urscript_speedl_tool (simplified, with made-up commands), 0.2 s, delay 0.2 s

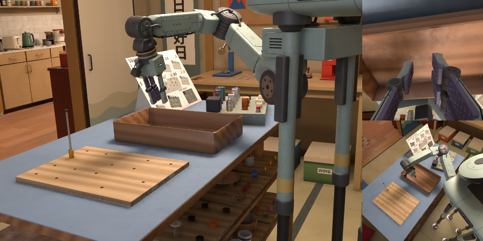R -84 268 1357, 19 95 24, -80 1 60, 26. Base. Camera 439, -1 25 97, 100 4 0

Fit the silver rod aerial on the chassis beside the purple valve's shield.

speedl(in_tool([0.190, 0.114, -0.096, -0.16, -0.18, -0.48]), a=5)
rq_move(200)
set_base([0.000, 0.000, 0.00])
